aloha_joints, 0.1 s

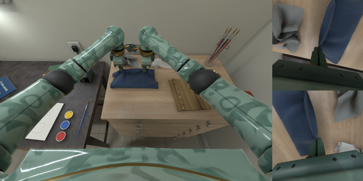R joints 68 3 -54 61 88 -123 -3, 579 -50 884, 4 0 -100, 100 0 4, 2. L joints 68 9 -54 65 91 -124 -5, 583 91 884, 4 1 -100, -100 0 -4, 2. Torso joints 317. Base. Head 0 58. Camera 143 0 1339, 53 0 -85, 0 -100 0
[1.185, 0.158, -0.951, 1.140, 1.587, -2.157, -0.087, 0.02, 1.193, 0.052, -0.946, 1.066, 1.542, -2.153, -0.058, 0.02, 0.317, 0.000, 0.000, 0.000, 0.001, 1.013]

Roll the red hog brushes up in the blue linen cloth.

[1.163, 0.156, -0.954, 1.129, 1.527, -2.099, -0.128, 0.03, 1.180, 0.043, -0.950, 1.030, 1.493, -2.097, -0.109, 0.02, 0.317, 0.000, 0.000, 0.000, 0.001, 1.013]
